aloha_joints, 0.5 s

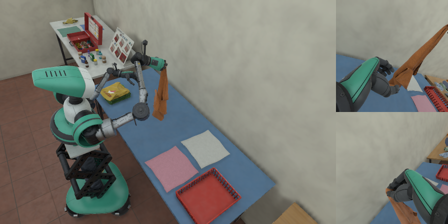R joints 107 16 -62 82 34 -97 128, 620 -21 621, 74 45 -50, 52 -85 0, 0, tips 14 38 125, 22 50 126, 5 48 126, -12 47 121, -27 49 110. L joints 21 16 15 118 66 -75 39, 511 180 360, 16 -91 -37, -99 -13 -10, 41, tips 15 -19 125, 21 -75 125, 4 -75 126, -13 -76 122, -27 -78 109. Torso joints 305. Base. Camera -109 -1048 1395, 44 56 -70, 83 -56 7
[0.358, 0.280, 0.261, 2.052, 1.144, -1.316, 0.683, 0.43, 0.015, -0.019, 0.125, 0.021, -0.075, 0.125, 0.004, -0.075, 0.126, -0.013, -0.076, 0.122, -0.027, -0.078, 0.109, 1.871, 0.279, -1.085, 1.439, 0.601, -1.687, 2.238, 0.00, 0.014, 0.038, 0.125, 0.022, 0.050, 0.126, 0.005, 0.048, 0.126, -0.012, 0.047, 0.121, -0.027, 0.049, 0.110, 0.305, 0.000, 0.000, 0.000]

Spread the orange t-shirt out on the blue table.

[0.177, 0.218, 0.232, 2.131, 1.122, -1.096, 0.766, 0.43, 0.015, -0.019, 0.125, 0.021, -0.075, 0.125, 0.004, -0.075, 0.126, -0.013, -0.075, 0.122, -0.027, -0.078, 0.109, 1.919, 0.199, -1.139, 1.356, 0.552, -1.778, 2.319, 0.00, 0.021, 0.080, 0.102, 0.018, 0.026, 0.114, 0.005, 0.035, 0.118, -0.012, 0.047, 0.122, -0.027, 0.050, 0.109, 0.306, 0.000, 0.000, 0.000]
